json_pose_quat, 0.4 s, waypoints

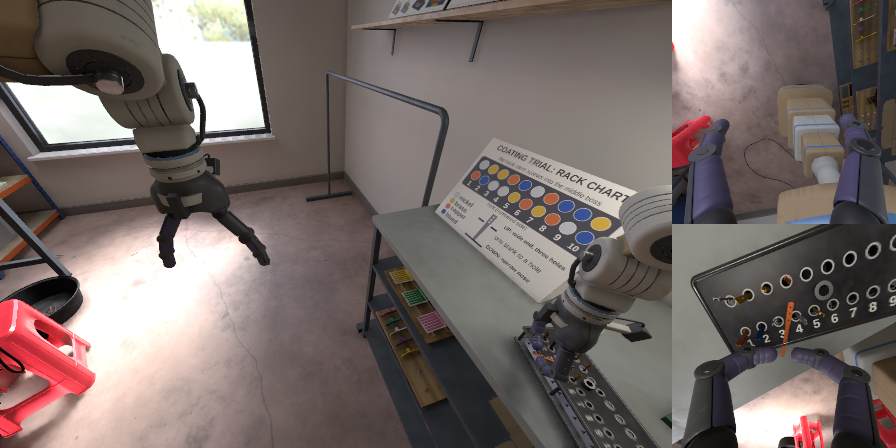R 325 -386 863, 0 0 -100, -92 40 0, 14, tips 0 -15 130, 0 15 130. L 400 177 1058, 0 0 -100, 0 -100 0, 126, tips 0 75 146, 0 -74 147. Base. Head -2 36. Camera 113 -4 1334, 80 -3 -59, -3 -100 0
{"right": {"position": [0.325, -0.386, 0.863], "rotation": [0.000, -0.548, 0.837, 0.000], "gripper": 0.014, "thumb": [0.000, -0.015, 0.130], "index": [0.000, 0.015, 0.130]}, "left": {"position": [0.400, 0.177, 1.058], "rotation": [0.001, -1.000, 0.000, 0.001], "gripper": 0.126, "thumb": [0.000, 0.075, 0.146], "index": [0.000, -0.074, 0.147]}, "base": [0.000, 0.000, 0.000], "head": [-0.032, 0.631]}

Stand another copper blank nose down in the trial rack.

{"right": {"gripper": 0.001, "thumb": [0.000, -0.009, 0.130], "index": [0.000, 0.008, 0.130]}, "left": {"rotation": [0.001, -1.000, 0.000, 0.000]}}
